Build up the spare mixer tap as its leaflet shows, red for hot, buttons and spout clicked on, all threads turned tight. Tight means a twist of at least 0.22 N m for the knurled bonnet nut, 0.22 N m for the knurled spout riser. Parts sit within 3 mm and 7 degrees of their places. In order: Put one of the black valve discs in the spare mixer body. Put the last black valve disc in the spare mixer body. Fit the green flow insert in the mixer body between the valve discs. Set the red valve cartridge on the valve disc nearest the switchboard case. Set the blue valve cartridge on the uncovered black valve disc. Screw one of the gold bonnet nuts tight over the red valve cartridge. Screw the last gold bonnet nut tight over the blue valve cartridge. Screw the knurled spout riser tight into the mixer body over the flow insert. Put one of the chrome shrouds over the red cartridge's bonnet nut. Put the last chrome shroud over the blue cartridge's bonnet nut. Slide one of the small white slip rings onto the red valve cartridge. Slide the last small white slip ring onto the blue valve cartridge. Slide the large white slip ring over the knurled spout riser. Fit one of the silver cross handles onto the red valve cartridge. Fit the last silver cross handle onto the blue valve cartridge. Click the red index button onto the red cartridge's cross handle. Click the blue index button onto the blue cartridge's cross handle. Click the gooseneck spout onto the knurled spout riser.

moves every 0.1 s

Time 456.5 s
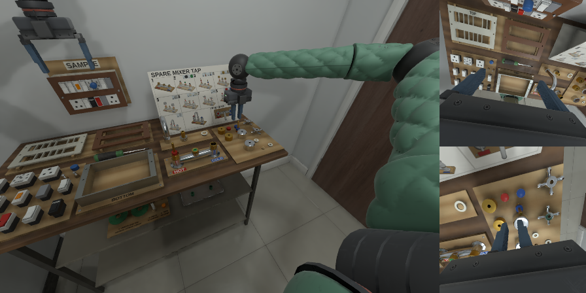C539 R520589416500600500592500540020e632519358 L382530387500600500592500538110e337494269 E477538

R512507511
R506505505
R502503501
R500502500
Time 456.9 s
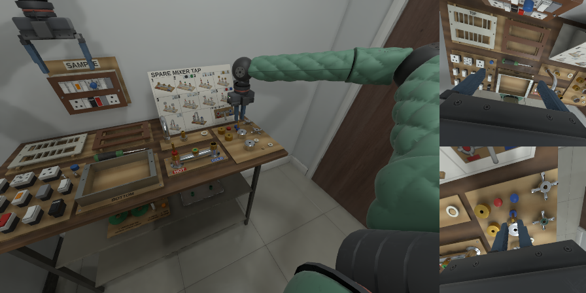C539 R523592418500600500592500540020e634522357 L382530387500600500592500538110e337494269 E477538

hold
hold
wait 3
R498498498
hold
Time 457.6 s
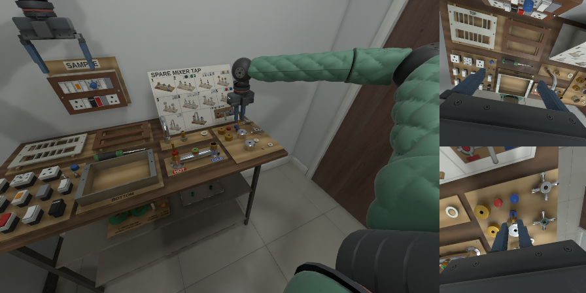C539 R522592418500600500592500540020e633522358 L382530387500600500592500538110e337494269 E477538

hold
hold
R500498501
R501500504
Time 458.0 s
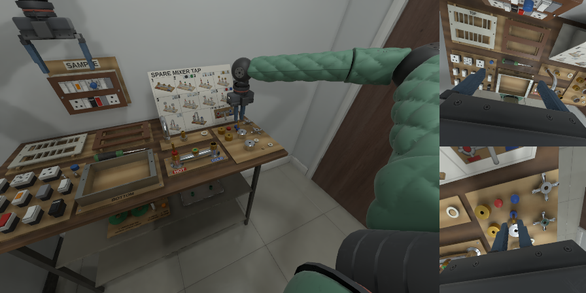C539 R522592419500600500592500540020e633522358 L382530387500600500592500538110e337494269 E477538

R501511503
R500523500e494508507
R500523499e493506507
R500517499
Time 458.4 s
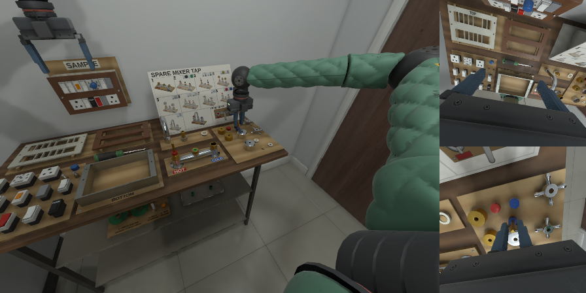C539 R523600420500600500592500540020e633524359 L382530387500600500592500538110e337494269 E477538

R500511498
R499506498
R499501499
R499500499
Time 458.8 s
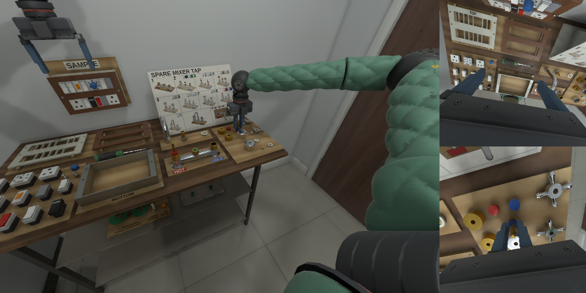C539 R523604420500600500592500540020e632525359 L382530387500600500592500538110e337494269 E477538

R500499499500500500480
hold
hold
hold
R499497498
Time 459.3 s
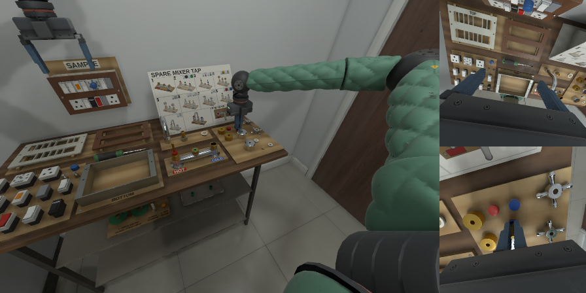C539 R523604420500600500592500540007e632525359 L382530387500600500592500538110e337494269 E477538

R499492498
R499485498
R496475493
R491467485e494488501
